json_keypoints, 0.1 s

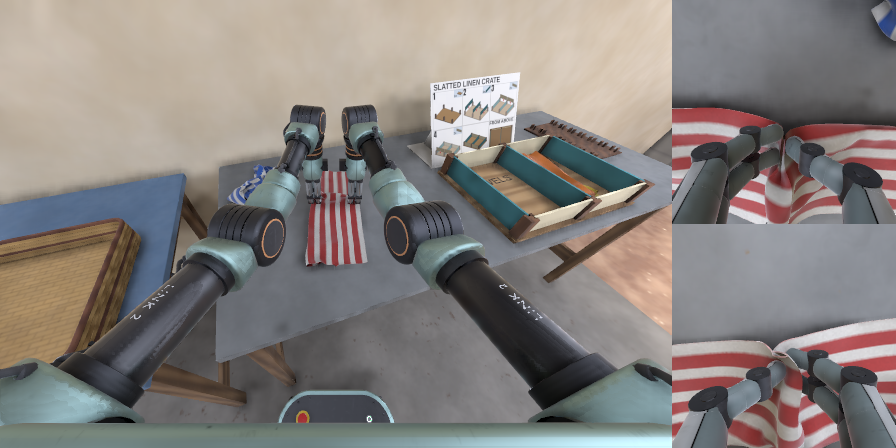R 664 -56 57, -3 0 -100, -100 2 3, 0, tips 0 -6 142, 12 9 145, -12 9 145. L 664 64 57, -3 0 -100, 100 1 -3, 1, tips 0 9 143, 12 -9 145, -12 -9 144. Base. Head 0 48. Camera 131 0 527, 67 0 -74, 0 -100 0
{"right": {"points": [667.4, -55.2, 176.9, 673.7, -55.7, 56.7, 653.7, -55.4, 57.3], "thumb": [0.0, -6.5, 142.3], "index": [11.5, 9.1, 144.9], "middle": [-11.5, 9.1, 144.8]}, "left": {"points": [667.4, 64.2, 177.0, 674.5, 63.8, 56.7, 653.2, 63.7, 57.3], "thumb": [0.0, 9.3, 143.2], "index": [11.5, -9.0, 145.0], "middle": [-11.5, -9.4, 144.4]}, "base": [0.0, 0.0, 0.000], "head": [-0.001, 0.838]}

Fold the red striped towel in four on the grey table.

{"right": {"points": [667.8, -55.3, 178.5, 673.9, -55.8, 58.2, 653.9, -55.5, 58.9], "thumb": [0.0, 14.6, 129.3], "index": [11.5, -9.7, 135.4], "middle": [-11.5, -9.1, 136.0]}, "left": {"points": [667.7, 64.3, 178.2, 673.9, 63.9, 57.9, 653.9, 63.8, 58.5], "thumb": [0.0, -14.4, 128.9], "index": [11.5, 10.5, 134.9], "middle": [-11.5, 8.7, 135.2]}, "base": [0.1, 0.0, 0.000]}
